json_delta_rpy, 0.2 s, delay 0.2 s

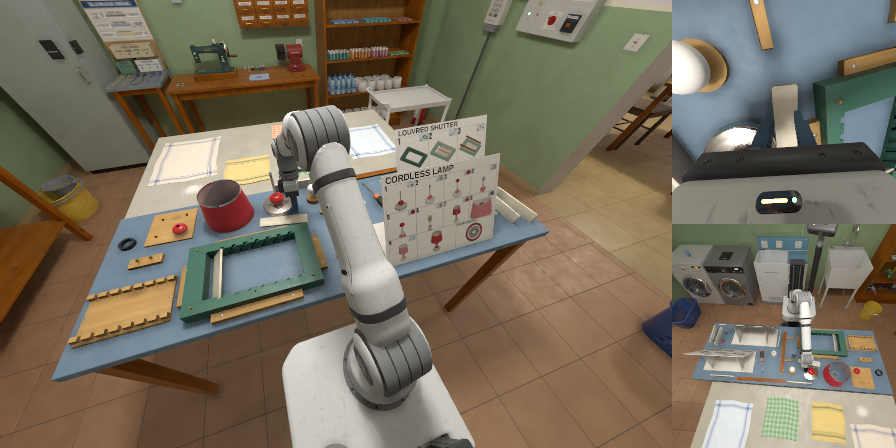R 630 78 54, -25 2 -97, -96 14 25, 28. Base. Camera -2 125 656, 63 -21 -75, -32 -95 0

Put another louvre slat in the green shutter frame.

{"arm": {"position": {"x": -3.7, "y": 0.5, "z": 0.5}, "rotation": {"roll": -0.4, "pitch": -3.3, "yaw": -0.5}, "grip": 0.54}}
